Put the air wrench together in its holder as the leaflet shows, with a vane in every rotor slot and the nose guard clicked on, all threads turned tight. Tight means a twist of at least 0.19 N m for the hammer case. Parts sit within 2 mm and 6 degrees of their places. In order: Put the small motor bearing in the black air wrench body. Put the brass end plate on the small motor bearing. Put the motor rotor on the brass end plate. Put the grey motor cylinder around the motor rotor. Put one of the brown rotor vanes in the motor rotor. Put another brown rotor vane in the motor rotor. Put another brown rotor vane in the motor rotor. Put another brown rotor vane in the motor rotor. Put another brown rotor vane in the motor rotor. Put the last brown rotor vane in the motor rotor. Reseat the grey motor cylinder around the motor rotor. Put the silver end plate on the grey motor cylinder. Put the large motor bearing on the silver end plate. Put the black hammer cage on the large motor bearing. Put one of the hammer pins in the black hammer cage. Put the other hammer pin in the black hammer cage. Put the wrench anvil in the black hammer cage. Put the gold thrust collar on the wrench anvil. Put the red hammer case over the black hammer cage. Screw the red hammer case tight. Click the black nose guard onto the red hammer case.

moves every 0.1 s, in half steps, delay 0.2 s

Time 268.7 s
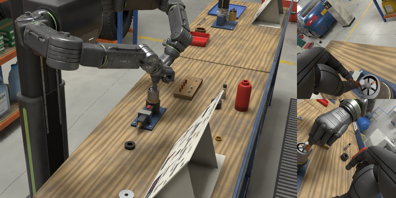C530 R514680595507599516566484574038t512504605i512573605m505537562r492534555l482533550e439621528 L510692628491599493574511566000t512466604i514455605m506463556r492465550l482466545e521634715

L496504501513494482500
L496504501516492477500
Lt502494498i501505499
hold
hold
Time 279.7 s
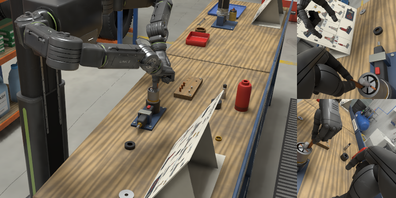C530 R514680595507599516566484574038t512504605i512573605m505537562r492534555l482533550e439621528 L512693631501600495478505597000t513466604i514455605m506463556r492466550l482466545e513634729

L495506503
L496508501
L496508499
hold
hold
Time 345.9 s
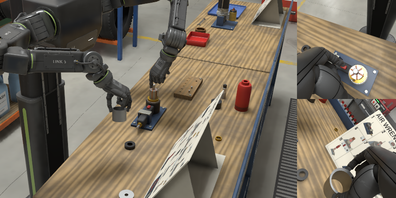C530 R478682553500600500600500510029t512511605i513565605m506538553r491536547l481535543e389621518 L513691629518586547574456552055t513507604i512414605m505464562r492466555l482468550e525612686

L497498504488492500500
L497498504473484501500
L497498506463476502500
L497498508461474503500
L497498508462474505500
L497498508462474507500
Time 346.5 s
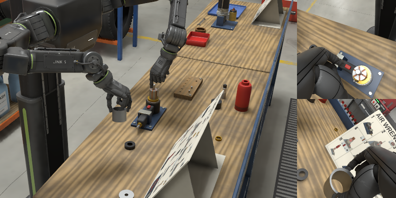C530 R478682553500600500600500510029t512511605i513565605m506538553r491536547l481535543e389621518 L513691629515591538570463561055t513507604i512415605m505464562r492466555l482468550e525613693

L497498506462472507500
Rt502519497 L495498505462472509500e481524572
L495500505464472510500
L497500508463472512500
L497502508465472514500
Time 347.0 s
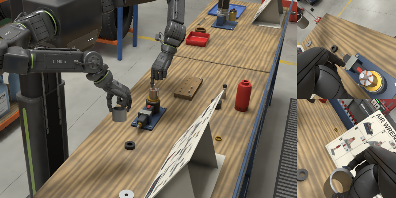C530 R478682553500600500600500510029t512511605i513565605m506538553r491536547l481535543e389621518 L512691629504599511555488583055t513507604i512415605m505464562r492466555l482468550e521619713

L497502506465472516500
L495502505467472516500
L495502505467472516500
L495506505466472518500
L495508505466474520500
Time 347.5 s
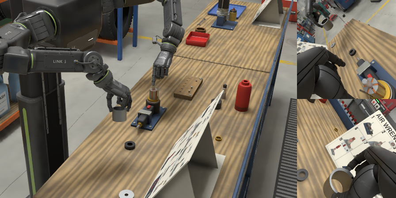C530 R478682553500600500600500510029t512511605i513565605m506538553r491536547l481535543e389621518 L512691629495599488539513591055t513507604i512415605m505464562r492466555l482468550e517625724

L495510505468474523500
L497516506469474523500
L497538506474476520500
L497558506479482517500
L497564504486488510500
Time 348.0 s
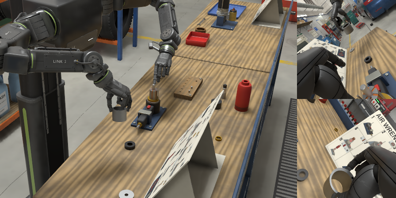C530 R478682554500600500600500510029t512511605i513565605m506538553r491536547l481535543e389621518 L510693629484591462515541590055t513507604i512415605m505464562r492466555l482468550e509637734

L500554502e487552502
L498532502
hold
hold
hold
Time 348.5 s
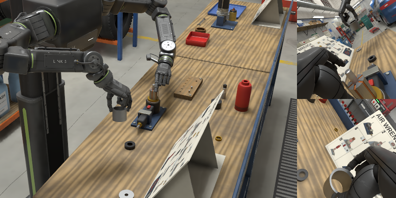C530 R478682553500600500600500510029t512511605i513565605m506538553r491536547l481535543e389621518 L510704629482587453506548587055t513507604i512415605m505464562r492466555l482468550e507646735

hold
hold
hold
L498500500
hold
hold
L498498500
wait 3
L498498500
L496498497
L497498495
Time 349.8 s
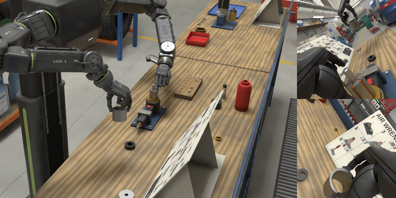C530 R478682554500600500600500510029t512511605i513565605m506538553r491536547l481535543e389621518 L510704629482587453506548587055t513507604i512415605m505464562r492466555l482468550e507646735

L495500493e501510496
L495500493
L495500495
L497498495
L497498495500500502500
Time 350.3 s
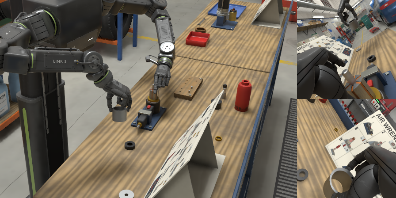C530 R478682553500600500600500510029t512511605i513565605m506538553r491536547l481535543e389621518 L510704627482587453506548587055t513507604i512415605m505464562r492466555l482468550e507647734

hold
hold
hold
hold
L501498508
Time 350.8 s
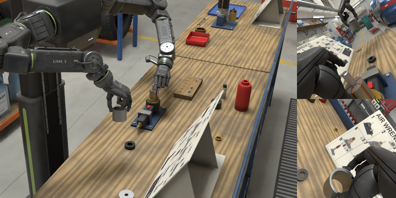C530 R478682553500600500600500510029t512511605i513565605m506538553r491536547l481535543e389621518 L510704627481586453506548587055t513507604i512415605m505464562r492466555l482468550e508648733

L501494514500500498500
L503472517
L502446513
L501428506
L500424502
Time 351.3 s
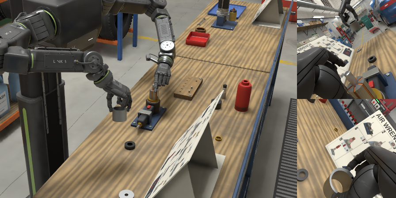C530 R478682554500600500600500510029t512511605i513565605m506538553r491536547l481535543e389621518 L510702628482587454506548587055t513507604i512415605m505464562r492466555l482468550e507647735

L498444502
L498470502
hold
hold
hold
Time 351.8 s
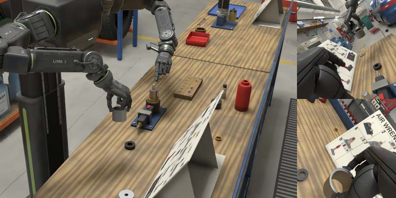C530 R478682553500600500600500510029t512511605i513565605m506538553r491536547l481535543e389621518 L510690629482587454506548588055t513507604i512415605m505464562r492466555l482468550e506640738

L514486525508492499500
L531474552516484499500
L549460580527476497500
L556454593531472495500
L561452600534468494500
L563452601534468494500
